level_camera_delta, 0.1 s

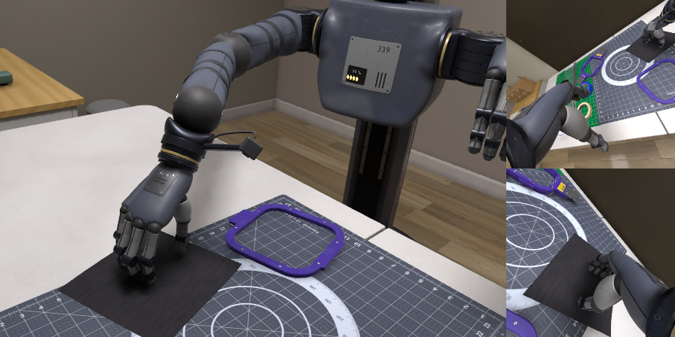R -104 409 513, 1 100 0, -48 0 -88, 58, tips 15 10 124, 21 83 126, 4 83 125, -12 84 122, -27 86 109. L 314 192 530, 0 100 0, 56 0 83, 96, tips 15 12 123, 21 -106 124, 4 -106 125, -13 -107 122, -28 -104 102. Camera 1103, 3 44 90, 100 -6 0

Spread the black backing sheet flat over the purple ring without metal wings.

R500502500500500500499t500500500i500500500m500500500r500500500l500501500 L500500500
